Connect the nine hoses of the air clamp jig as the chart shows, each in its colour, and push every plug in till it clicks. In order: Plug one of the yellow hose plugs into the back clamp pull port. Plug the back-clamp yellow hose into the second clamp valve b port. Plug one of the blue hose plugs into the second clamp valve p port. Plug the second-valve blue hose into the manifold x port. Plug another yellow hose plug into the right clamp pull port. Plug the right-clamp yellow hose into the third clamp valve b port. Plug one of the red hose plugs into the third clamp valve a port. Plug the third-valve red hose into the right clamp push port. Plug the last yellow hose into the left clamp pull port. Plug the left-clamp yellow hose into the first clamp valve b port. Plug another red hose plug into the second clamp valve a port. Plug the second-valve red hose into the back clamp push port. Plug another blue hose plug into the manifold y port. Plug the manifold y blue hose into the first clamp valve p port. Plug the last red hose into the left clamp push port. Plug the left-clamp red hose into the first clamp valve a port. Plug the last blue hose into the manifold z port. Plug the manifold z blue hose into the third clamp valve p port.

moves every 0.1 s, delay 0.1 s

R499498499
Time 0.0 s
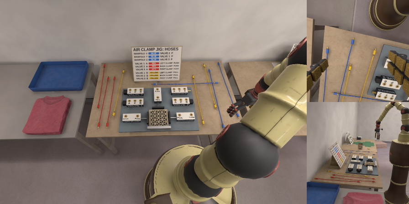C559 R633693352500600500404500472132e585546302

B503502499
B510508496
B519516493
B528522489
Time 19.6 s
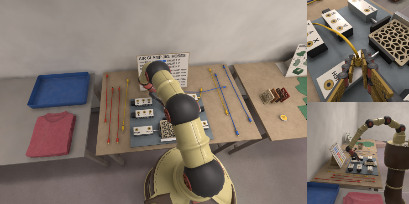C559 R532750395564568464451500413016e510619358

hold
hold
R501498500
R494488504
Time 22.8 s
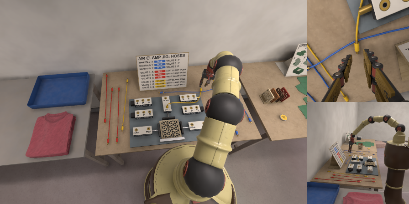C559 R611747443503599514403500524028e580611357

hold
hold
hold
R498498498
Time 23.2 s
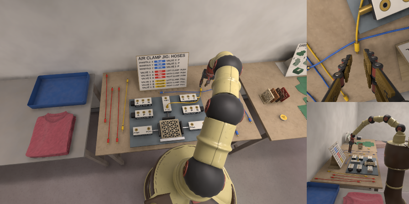C559 R611747443503599514403500524028e580611357

R497497498
hold
hold
R499498498
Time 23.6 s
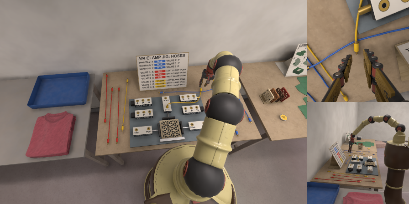C559 R610747443503599514403500524028e580610357

hold
R500501501499500500500
R503508507497500501500
R505515513494500501500
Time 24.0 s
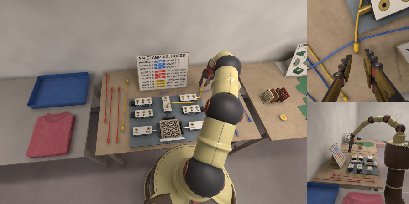C559 R611748445503599512403500524028e580614359

R505519514492500502500
R504519514492500502500
R504519510495500501500
R502521506498500500500
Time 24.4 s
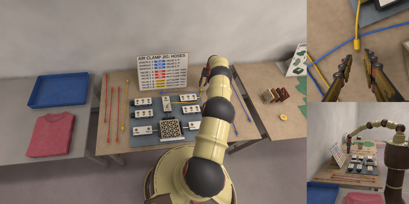C559 R613758450500600500403500524028e581637362

R501519502
R499515498
R497507493
R495502486
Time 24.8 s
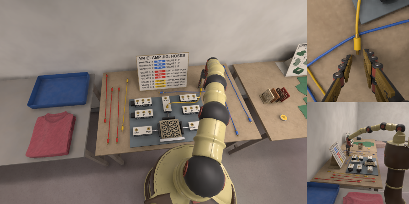C559 R613765450500600500403500524028e581646362

R494498481504500499500
R494496478507500498500
R494496477509500498500
R495497479508500498500
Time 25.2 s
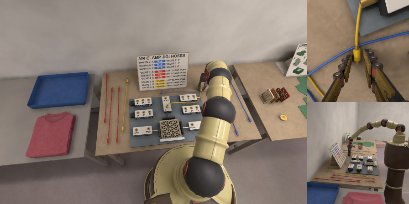C559 R611765442503599510403500524028e581628360

R496497485506500499500
hold
hold
hold
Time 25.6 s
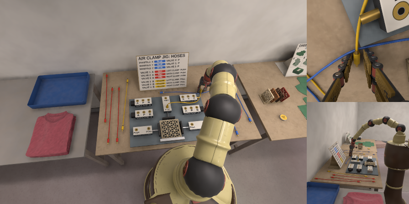C559 R610765440503599514403500524028e581623358

hold
hold
hold
R500497497
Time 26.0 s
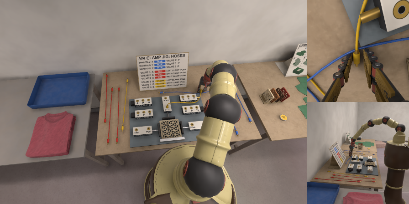C559 R610765440503599514403500524028e581623358

hold
hold
hold
R499496496495502501500
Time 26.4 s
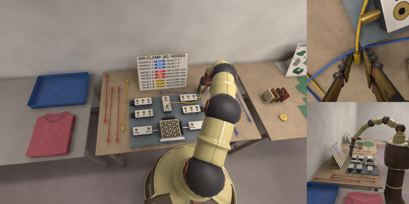C559 R610764439503599514403500524028e581623358

R499495494490504502500
R498495493491504502500
R498497491494502502500
hold
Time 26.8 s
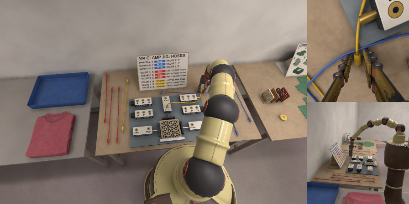C559 R610764438501600504404500529028e581625359

hold
R497497491498500500500
hold
hold
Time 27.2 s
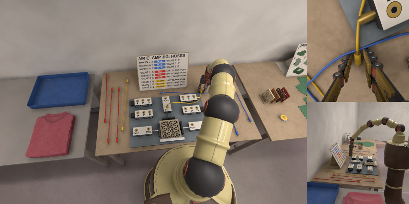C560 R610763437501600504404500530028e581625358

hold
hold
hold
hold
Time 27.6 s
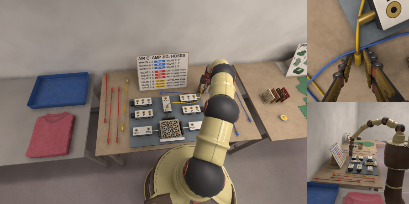C560 R610763437501600504404500530028e581625358

R497499489495500502500
R497499487492502503500
R496499486491502503500
R496498485491501502500
R496498485495499501500
